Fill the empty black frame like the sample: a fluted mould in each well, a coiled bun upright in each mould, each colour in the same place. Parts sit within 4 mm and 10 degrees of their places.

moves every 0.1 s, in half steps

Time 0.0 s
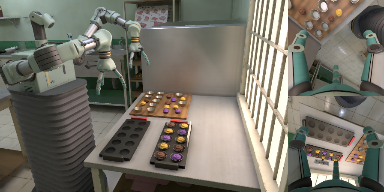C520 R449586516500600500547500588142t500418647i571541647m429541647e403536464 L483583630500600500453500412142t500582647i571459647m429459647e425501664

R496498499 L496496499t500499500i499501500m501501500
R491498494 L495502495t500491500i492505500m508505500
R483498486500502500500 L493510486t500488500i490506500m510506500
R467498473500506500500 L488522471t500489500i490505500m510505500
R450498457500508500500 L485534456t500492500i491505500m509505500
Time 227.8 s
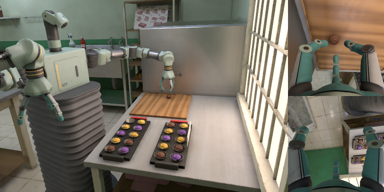C520 R399586439500600500582500558142t500418647i571541647m429541647e337546412 L539636636500600499529499404049t500533647i529484647m472484647e473566659

L507510516
hold
hold
hold
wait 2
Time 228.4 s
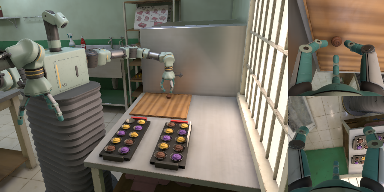C520 R399586439500600500582500558142t500418647i571541647m429541647e337546412 L540638638500600500529500404049t500533647i529484647m472484647e474566659

L496496499
L497496497
hold
L497496497
hold
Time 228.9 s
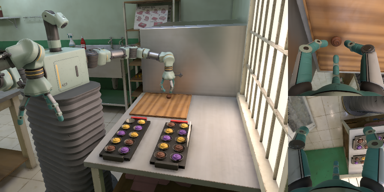C520 R399586439500600500582500558142t500418647i571541647m429541647e337546412 L540638637500600500529500404049t500533647i529484647m472484647e473566659

hold
hold
L498510500
L496526501
L496540501
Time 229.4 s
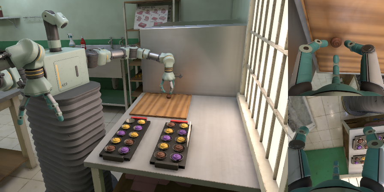C520 R399586439500600500582500558142t500418647i571541647m429541647e337546412 L540641637500600500528500404049t500533647i529484647m472484647e474567658

L496542501
L498532500
L498520500
hold
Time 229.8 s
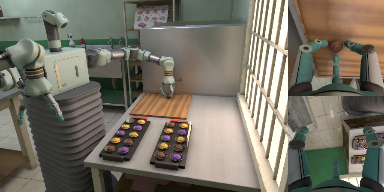C520 R399586439500600500582500558142t500418647i571541647m429541647e337546412 L540647638500600500528500404049t500533647i529484647m472484647e474568658

hold
hold
Lt500495500i496502500m504503500
Lt500488500i490506500m505503500
Lt500494500m505503500
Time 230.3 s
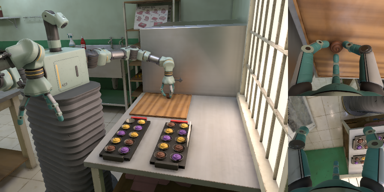C520 R399586439500600500582500558142t500418647i571541647m429541647e337546412 L540647638500600500529500404037t500525647i523487647m475486647e474568658

Lt500494500i495503500m505503500
Lm505503499
Lt500495499i495503498m505502498
Lt500496498i494503497
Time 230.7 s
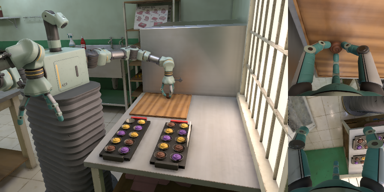C520 R399586439500600500582500558142t500418647i571541647m429541647e337546412 L540647638500600500529500404033t500523647i521488647m478487647e474568658

Lm504502498
hold
hold
L498484500
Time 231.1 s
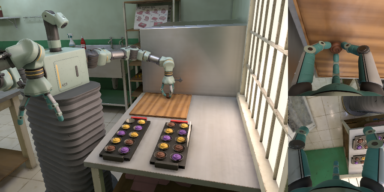C520 R399586439500600500582500558142t500418647i571541647m429541647e337546412 L540647638500600500529500404032t500523647i520488646m477487647e474568658

L497468497
L491446492
L484434480
L463438451
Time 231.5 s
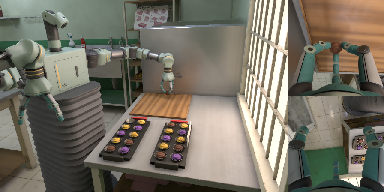C520 R399586439500600500582500558142t500418647i571541647m429541647e337546412 L538638636500600500529500404032t500523647i520488646m477487647e473566659

L443454420
L427474401
L421488393
L421496393
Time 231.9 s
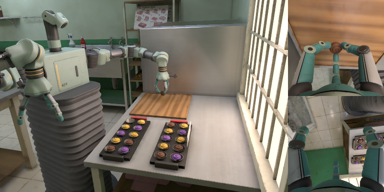C520 R399586439500600500582500558142t500418647i571541647m429541647e337546412 L526634618501600500528500404032t500523647i520488646m478487647e471565661

L421498393
L423498393
Re502498500 L421498391500500502500e533506470
L423498392
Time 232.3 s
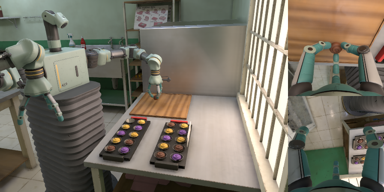C520 R399586439500600500582500558142t500418647i571541647m429541647e337546412 L512634599500600500528500404031t500523646i520488646m478487647e474566659

L423496393
L423496393
L421498393
L421498393
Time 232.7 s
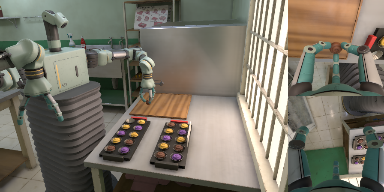C520 R399586439500600500582500558142t500418647i571541647m429541647e337546412 L499634580500600500528500404031t500523646i520488646m478487646e482568650

L423498393
L423498393500500500500e562520401
L423498393
L423498393
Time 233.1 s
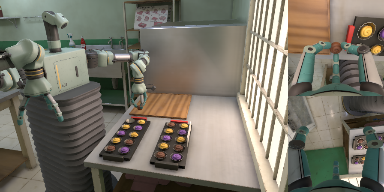C520 R399586439500600500582500558142t500418647i571541647m429541647e337546412 L485634561500600501528501404031t500523646i520488646m478487646e493572633

L424500398
L432506408t500496499i497503499m505502498
L443512424
L460516448
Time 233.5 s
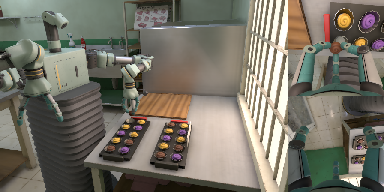C520 R399586439500600500582500558142t500418647i571541647m429541647e337546412 L474635544500600501528501404031t500522647i520489647m478487646e500577611

L476516470
L488510487
L495504497t500497499i495502499m503502499
hold
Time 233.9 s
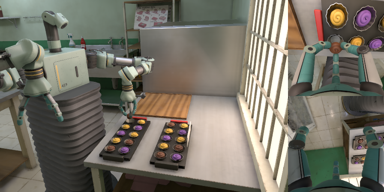C520 R399586439500600500582500558142t500418647i571541647m429541647e337546412 L472637541500600500529500404031t500522647i520489647m478487646e500579605

hold
hold
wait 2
L501500504
hold
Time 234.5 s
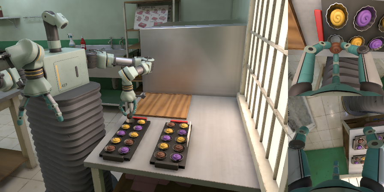C520 R399586439500600500582500558142t500418647i571541647m429541647e337546412 L472638542500600500528500404031t500522647i520488647m478487646e500579605

hold
hold
L500518502
L502536502
L499542504
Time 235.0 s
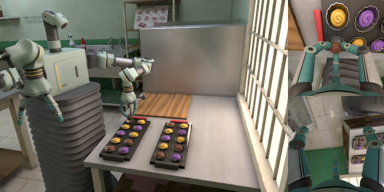C520 R399586439500600500582500558142t500418647i571541647m429541647e337546412 L472641542500600500529500404031t500522647i520488647m478487646e500581606

L500528502t500498499i497502498m503501499
L500512502t500499500i499501500m501500500
Lt500501500i501500500m499500500
Lt500502500i502499500m498499500
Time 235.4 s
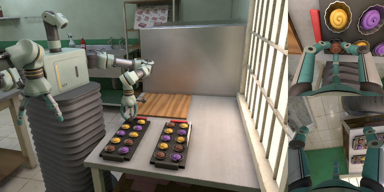C520 R399586439500600500582500558142t500418647i571541647m429541647e337546412 L472645542500600500528500404032t500523647i521488647m478487646e499584606

Lt500504500i503498500m497498500
Lt500504500i504498500m496498500
Lt500505500i505497500
Li503498500m499500500
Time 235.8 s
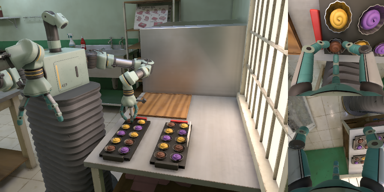C520 R399586439500600500582500558142t500418647i571541647m429541647e337546412 L472645542500600500528500404041t500528647i525486647m474485646e499584606

hold
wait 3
L497500503t500497499i496502498m502501499
L495500503m503501499
Lt500495500i495503500m506503500
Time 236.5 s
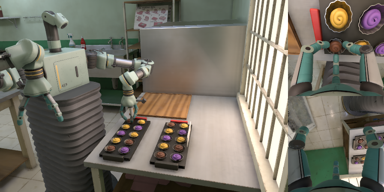C520 R399586439500600500582500558142t500418647i571541647m429541647e337546412 L472645542500600500529500404038t500527646i523487646m476486646e499584606

Lm508504501
Lt500496501m503502501
Lt500495500i496502500m504502500
Lt500499499i498501499
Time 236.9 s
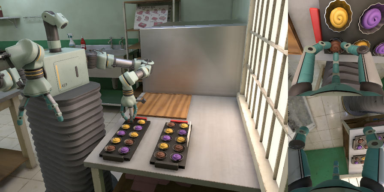C520 R399586439500600500582500558142t500418647i571541647m429541647e337546412 L472645542500600500529500404028t500522647i519489647m481489647e499584606

Lt500498499i496502499m504503499
Li497502499m504502499
Lt500498500m503502499
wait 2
Lt500501500i500499500m499500500
Lt500504500i503498500m496497500
